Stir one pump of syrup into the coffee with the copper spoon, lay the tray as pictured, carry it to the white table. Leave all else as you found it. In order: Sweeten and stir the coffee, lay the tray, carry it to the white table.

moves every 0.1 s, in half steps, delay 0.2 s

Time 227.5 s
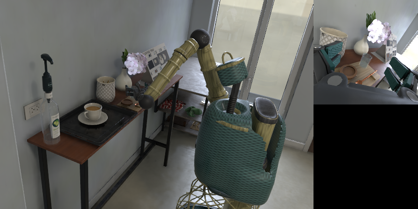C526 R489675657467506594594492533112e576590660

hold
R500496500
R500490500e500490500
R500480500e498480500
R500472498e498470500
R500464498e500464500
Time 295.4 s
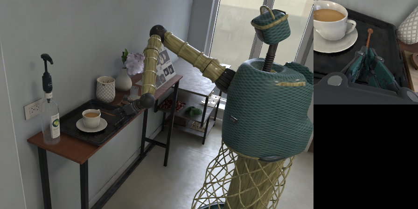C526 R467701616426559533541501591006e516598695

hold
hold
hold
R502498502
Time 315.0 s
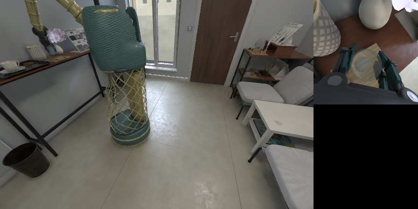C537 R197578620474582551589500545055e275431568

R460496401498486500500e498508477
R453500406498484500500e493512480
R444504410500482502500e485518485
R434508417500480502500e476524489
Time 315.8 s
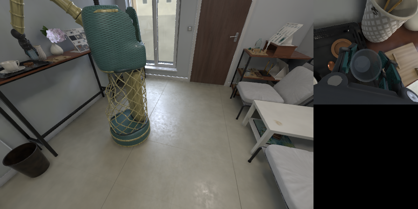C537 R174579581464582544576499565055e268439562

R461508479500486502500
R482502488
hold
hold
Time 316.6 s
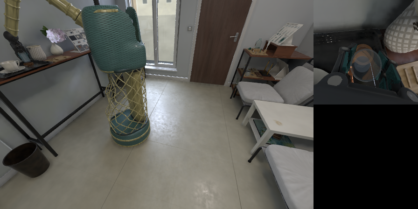C537 R162582574458582539568500573055e264443562

R473510523
R466520528
R471526525
R483524515
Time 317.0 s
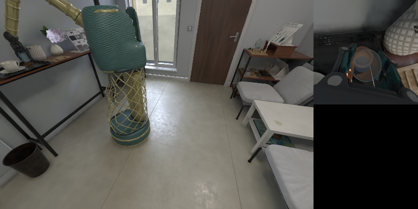C537 R158583577458582539568500573055e260446566

R495516503500498502525
R502508498
R502502498500500500500
hold
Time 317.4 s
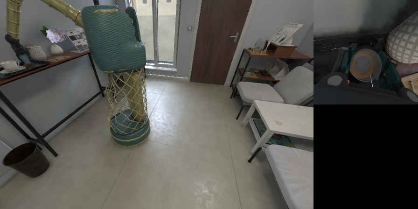C537 R155588580458582539567500574067e257450566

hold
R502498500
hold
hold
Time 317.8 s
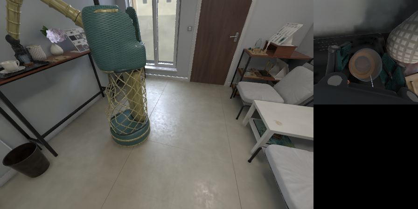C537 R155589580458582539568500574080e257450566

hold
R513490486
R529478473
R548466460506496501500
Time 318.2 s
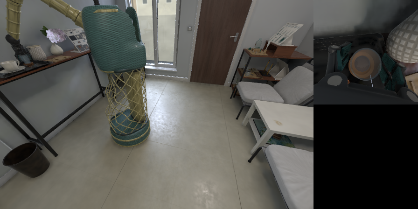C537 R155588580458582539568500574080e258449565

R561464454514492499500
R561470458523486498500
R555480468529482499500e558494399
R549488475531480498500e557506391
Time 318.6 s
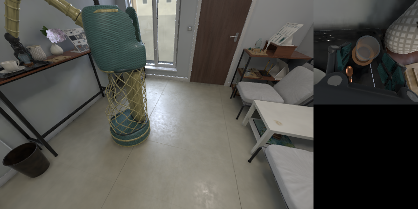C537 R166581571456579542564495576080e268443553

R550488473533480498500e559512393
R552486473535480498500
R551486475533480498500
R551486475533480498500e560516420
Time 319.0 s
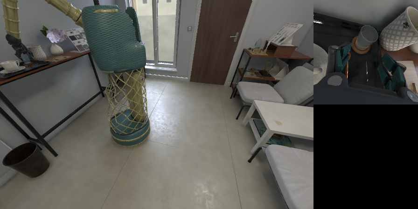C537 R177579565450569553552476582080e281445530

R551488475533480498500e547508446
R549488475533480498500e531496477
R548488474533478498500e519490495
R546492474533480500500e510492502
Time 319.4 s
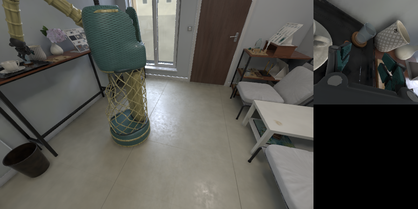C537 R188576560442555559539455580080e291446518

R546496474533480500470e501494506
R544500472533480498500e495498507
R540502473531480498500e486502508
R540506473533480498500e478508508
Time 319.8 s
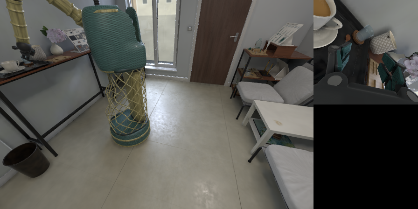C537 R198574554432541561526435572069e293445519

R538508472533478500500e477514504
R536514472533478500500e484524487
R536516472533480498500e483528483
R536518472533480498500e484532479
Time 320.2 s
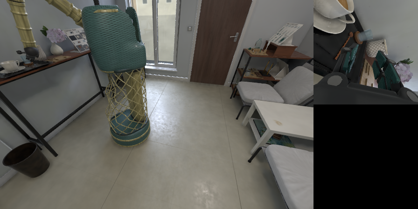C537 R207576548423527558515420557050e289447519

R534516472533478500500e481532482
R534518472533478500500e484536479
R534518472533480498500e481536482
R534518470533480498500e484536479
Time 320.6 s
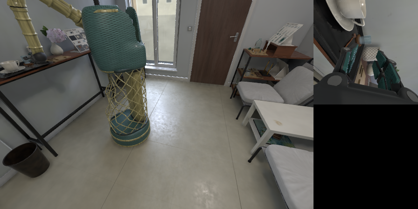C537 R214579541415514550507408538050e285454515

R534516472533478500500e476536487
R534516472531478500500e473536493
R529516475529482499500e477534492
R522512482522486500500e493528484
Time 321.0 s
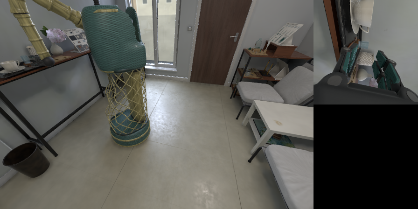C537 R222584534407504537501401512050e280462512

R517508487514490501500
hold
R502500498502498500500
hold
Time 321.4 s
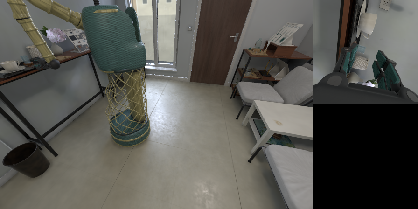C537 R226586531405500531500400500050e280466509

hold
R491514502500500500484
R483532505
R472548509
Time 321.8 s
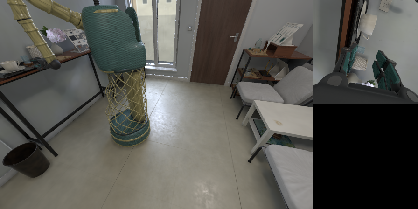C537 R226586531405500530500400500050e279467509

R465554512
R463544511
R465526512
R472512511
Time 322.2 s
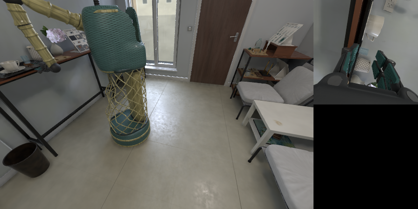C537 R219596533405499530500400500034e272478508

R478504508
R487500504
hold
hold
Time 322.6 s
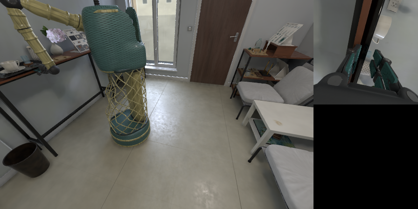C537 R213599535405500530500400500034e270479509

R500500500500500500466
hold
hold
hold
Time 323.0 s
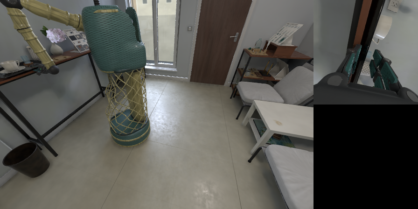C537 R213599535405500530500400500018e270479509

hold
hold
R511496496
R522496492
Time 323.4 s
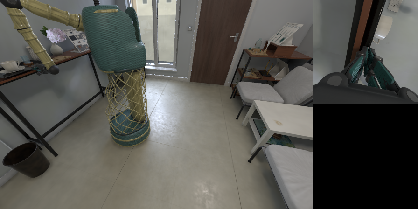C537 R213599535405500530500400500003e270479509

R534496490
R541496489
R541496487
R539496487
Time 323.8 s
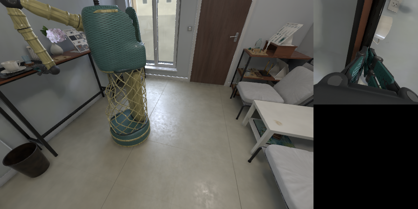C537 R218599534405500531500400500003e272479508

R537496487
R539496487
R539496487
R537496489
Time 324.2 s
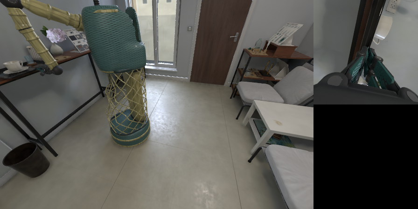C537 R227599531405500531500400500003e275479505

R530496491
R521496494502498502540
R513496496502498502540
R507496497500498500540
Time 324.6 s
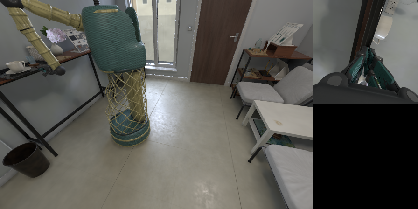C537 R233599529405501531500400501003e277480502

R502500500500500500530
Re505502493
hold
hold
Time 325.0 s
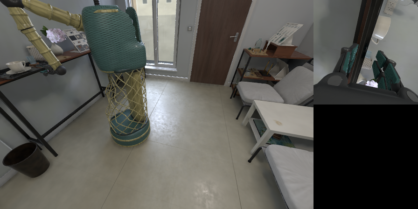C537 R234599529405500531500400500056e278480502

R500500498
hold
hold
hold
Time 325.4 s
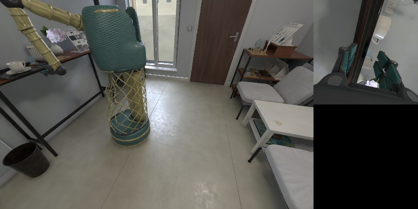C537 R234599528405500531500400500056e278480501

hold
hold
hold
R487504506500500498500
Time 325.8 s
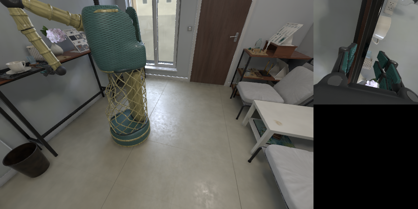C537 R234599528405500531500400500056e278480501

R472508509499500496500
R461512513497500493500
R458512517
R461508515
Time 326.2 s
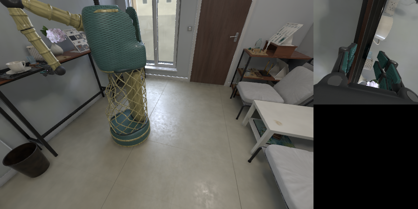C537 R230600530405502531498400501056e275479504

R465506512500498498500
R468504510
R468502510
R472500511
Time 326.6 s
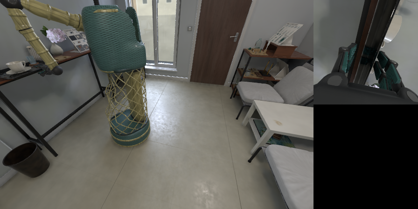C537 R221602533405504530497400501056e271480507

R476502508500500500469
R487504504
R496506501500500500462
R500506500
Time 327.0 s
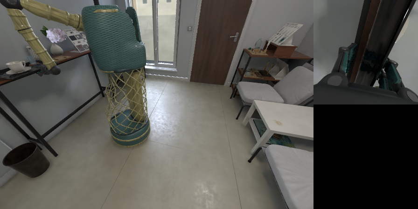C537 R215602535405504530497400501044e269481509

R502504500
hold
hold
R500500498500500500494
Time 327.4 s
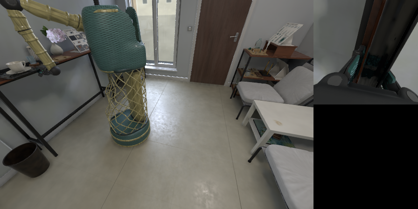C537 R215603535405504530496400501015e268482509

hold
R500504498500500498491
hold
hold
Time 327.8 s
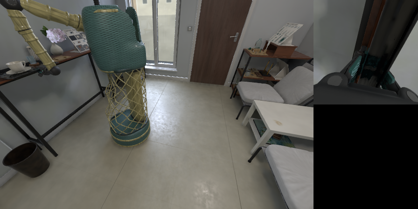C537 R215603535405504530496400501008e268481510

hold
hold
hold
R504490499502500511500
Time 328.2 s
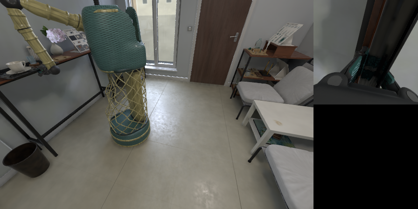C537 R215604535405508530493400503005e268480511

R506480499504500513500
R509470498503500515500
R511462496501500516500
R517458495
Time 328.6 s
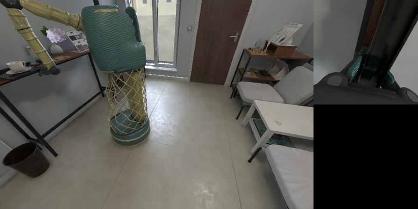C537 R216603535405506530494400502006e269478510

R521456494501500516500
R526456491501498516500
R535460486
R546470480499498516500e532500469
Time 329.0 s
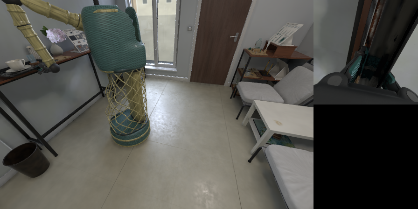C537 R219596533405505530495400501008e273472511

R555478476497496516500e536510462
R560482475499494516500e534516458
R560482473499494516500e534516458
R561486469499494516500e523520466
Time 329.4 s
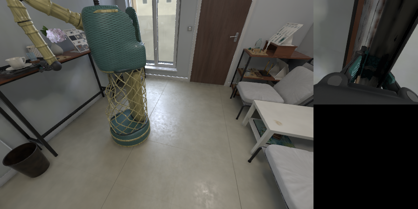C537 R230592529404506527494400502007e280468507

R558488460499488514500e501522484
R553488455499482514500e506522479
R546488448497480514500e527518462
R538488440495476515500e541518453
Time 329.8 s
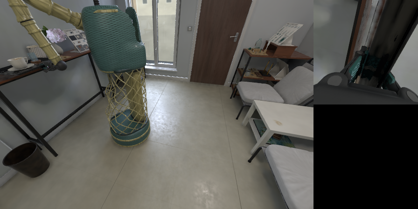C537 R244590520402506517494400500007e282469505

R528488438495474515500e538520458
R521490441497474516500e506524479
R517492442495476515500e495526485
R515492444491476515500e511522476
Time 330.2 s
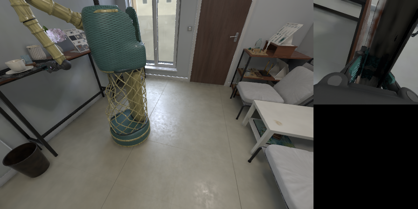C537 R251590506400506495494400498007e287468501

R517490440492474513500e522518471
R520490439491474515500e499522484
R520490439491476515500e490526490
R515492444490476512500e492524490
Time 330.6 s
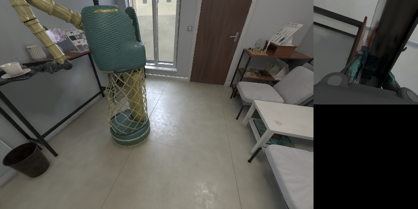C537 R255590495404507475494400497008e289468500

R515492442488474510500e480522498
R519490441488476512500e473526501
R520490439488478512500e466528506
R517490440486476510500e478524500
